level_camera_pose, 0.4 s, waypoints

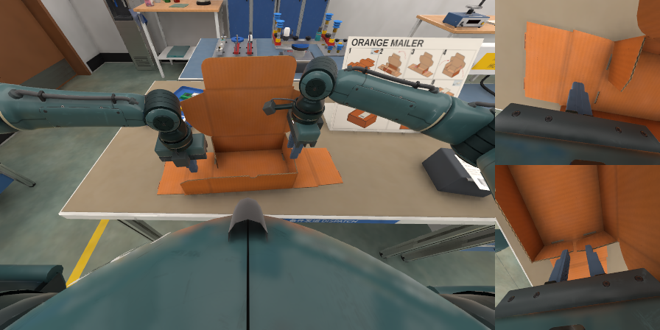R 132 362 342, -1 100 6, -6 -6 100, 31. L -158 399 303, 0 99 11, 100 -1 7, 0. Base. Head 0 52. Camera 1241, 0 79 62, 100 0 0
R533591335499600506494494600031 L461600326500599511600499507000 B500500500 E500500

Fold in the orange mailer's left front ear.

R533594335499600504494496600032 L451600309501599487600500508000
